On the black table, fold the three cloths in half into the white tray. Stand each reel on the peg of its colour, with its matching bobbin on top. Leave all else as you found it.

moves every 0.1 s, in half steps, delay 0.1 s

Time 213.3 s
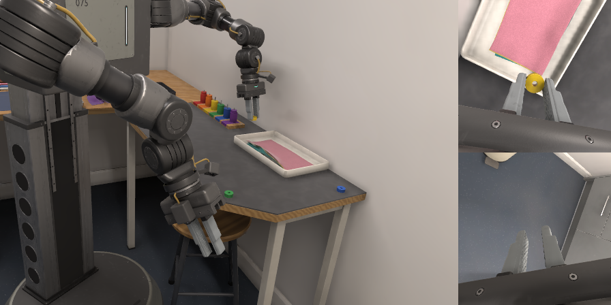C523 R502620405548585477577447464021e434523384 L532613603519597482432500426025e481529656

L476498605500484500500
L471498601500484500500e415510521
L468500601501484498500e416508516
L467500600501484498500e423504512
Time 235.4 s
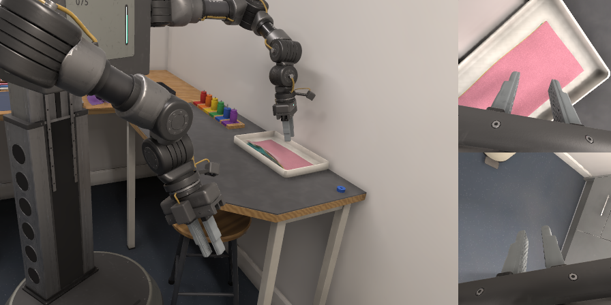C523 R502620405548585477577447464021e434523384 L564619568524597490464500407042e522522621

L559510413500502500500
L558512418
L556512419500502497500
L555514424500502497500e528512404
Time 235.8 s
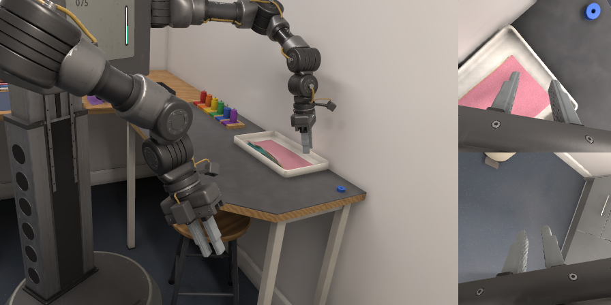C523 R502620405548585477577447464021e434523384 L578621549523597490463500407042e533523601

L554516425
L551520428500502500500
L553526427
L550530433500502500500
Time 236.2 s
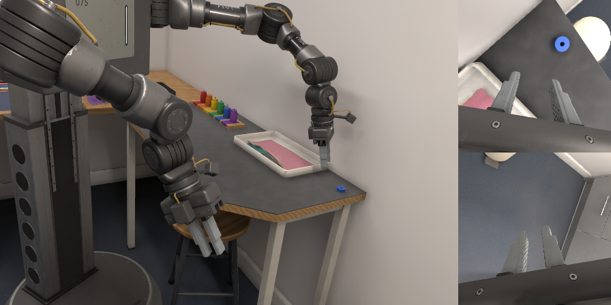C523 R502620405548585477577447464021e434523384 L590625533524597490461500408042e537527580

L543532442
L530530460500502497500
L517530480
L505528497
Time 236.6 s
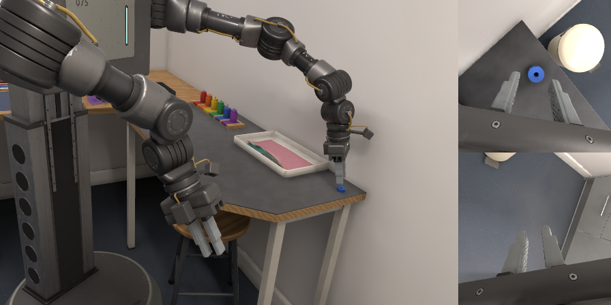C523 R502620405548585477577447464021e434523384 L599632521523597489460500408042e536536559

L500526503
L502520501
L500514500
L500506500
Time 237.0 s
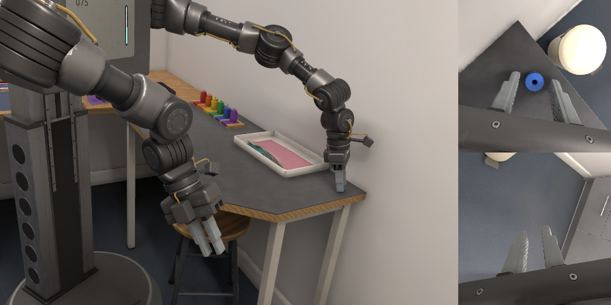C523 R502620405548585477577447464021e434523384 L599637520524597489460500408042e535541556

hold
hold
L502500501500500500477
hold
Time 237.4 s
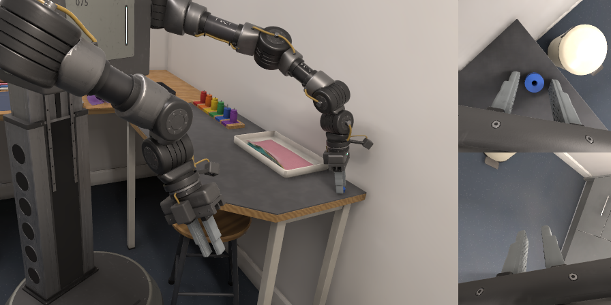C523 R502620405548585477577447464021e434523384 L600638520524596489460500408042e535542555

hold
hold
hold
hold
hold
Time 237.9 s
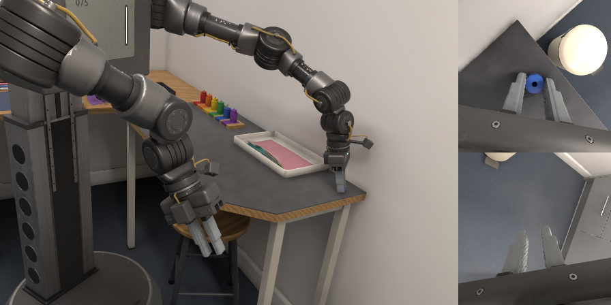C523 R502620405548585477577447464021e434523384 L600638520524596489460500408025e535542555

L498500499500500500490
hold
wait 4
L499492502
L499480502
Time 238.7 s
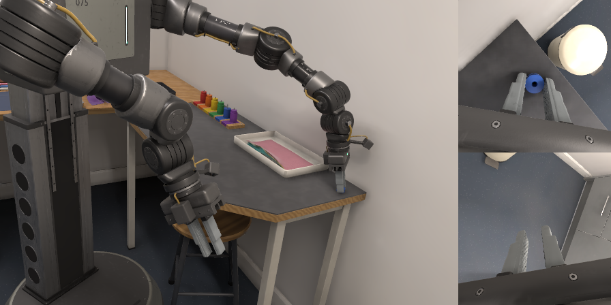C523 R502620405548585477577447464021e434523384 L600638520524597489460500408025e535542555

L502466501
L497456503e510460519
L483450520e513444550
L468450541500498500500
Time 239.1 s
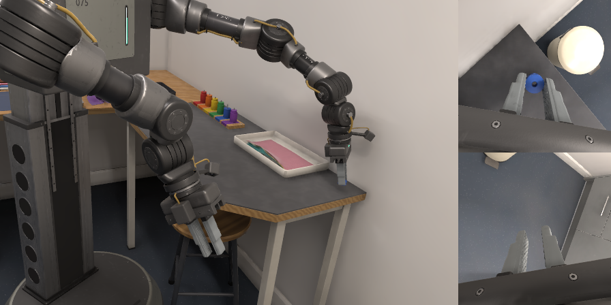C523 R502620405548585477577447464021e434523384 L599631521524596490460500408025e536536559

L455456561
L444462573
L439470580500498503500
L441476578
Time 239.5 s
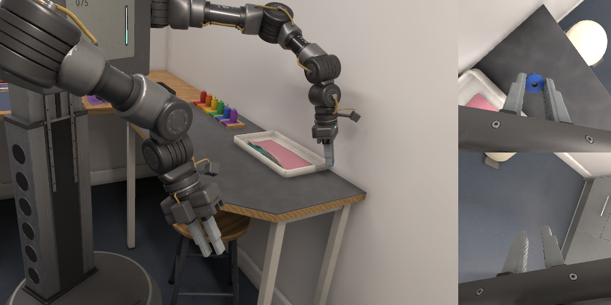C523 R502620405548585477577447464021e434523384 L589621534525596490461500408025e537525580

Re501500498 L441480581502498501500e477476600
L440482582500498500500e471480598
L438484584e464488600
L440488585500498503500e460494592
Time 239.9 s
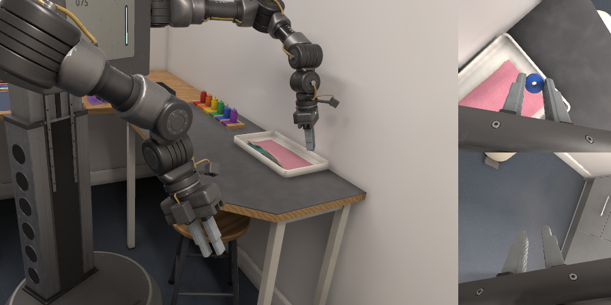C523 R502620405548585477577447464021e434523384 L576617551525596490462500407025e532521602

L443490585e456494588
L440492585502496501500
L441490584
L443494585500498500500
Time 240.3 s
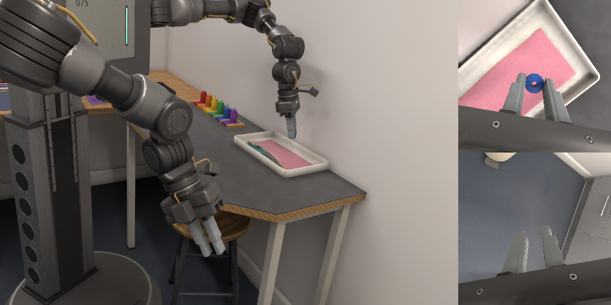C523 R503620405548585477577447464021e434523384 L563615569525596491464500407025e522520622

L446494585
L447496586500498500500
L447496586
L447496586500498500500
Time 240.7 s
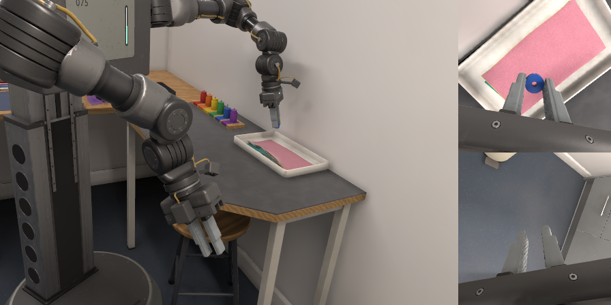C523 R502620405548585477577447464021e434523384 L551614588525596491465500406025e506523640

L447496586500496500500
L447498589
L449500590502498501500e397534550
L450500589
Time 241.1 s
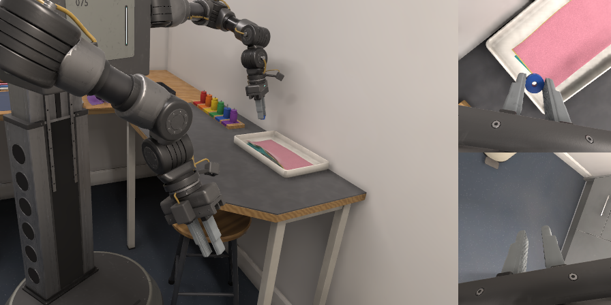C523 R502620405548585477577447464021e434523384 L539613607525596491467500406025e485529654

L450500589500498500500
L449500590
L450502591500496500500
L452502593e415488515
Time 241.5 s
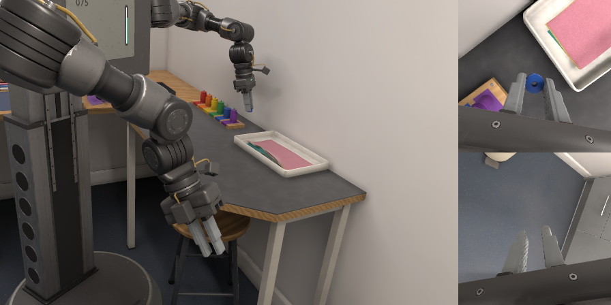C523 R502620405548585477577447464021e434523384 L528613626525596491468500405025e462534662

L455500590e421486510
L458498585500498500500e431494505
L459500581
L463502573502498501500
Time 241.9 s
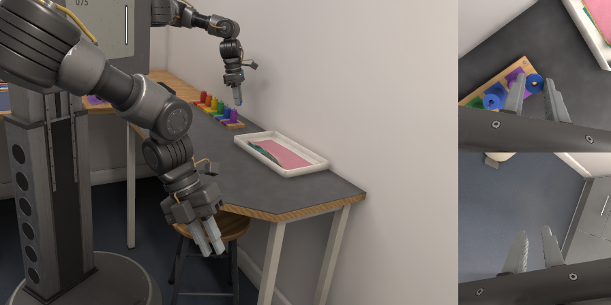C523 R502620405548585477577447464021e434523384 L518613645525596491470499405025e445533664

L468500564503498500500
L471502557501498498500
L477502546500498500500
L481502536
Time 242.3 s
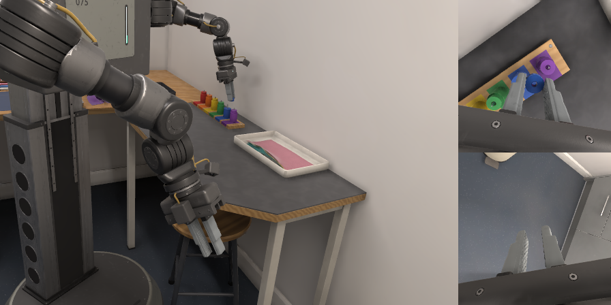C523 R502620405548585477577447464021e434523384 L511613658526596492471500404025e436531664

L489500522e488506498
L494500513e493504499
Le496502499
hold
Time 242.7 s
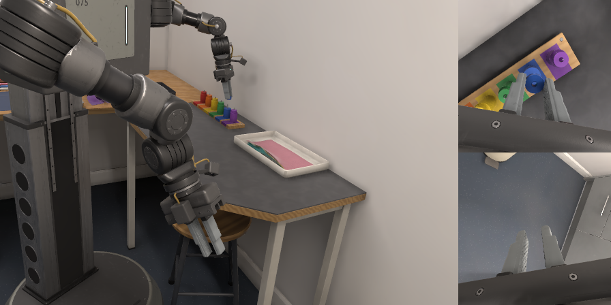C523 R502620405548585477577447464021e434523384 L509614663525596492471500404025e433531663

hold
hold
L500506500
L500514500
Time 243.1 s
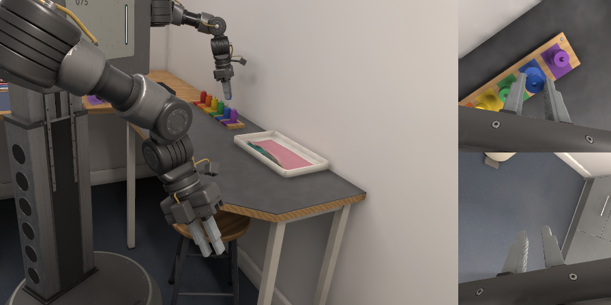C523 R502620405548585477577447464021e434523384 L509614663525596492471500404025e433531663

L500520500
L498522499
L500520500
L500518500
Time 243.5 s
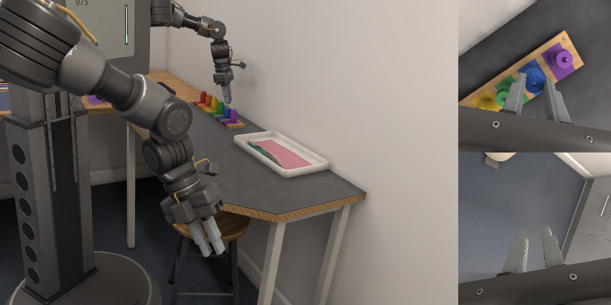C523 R502620405548585477577447464021e434523384 L509618663525596492471500404025e433533663

L500516500
L500516500
L500516500
L498514499
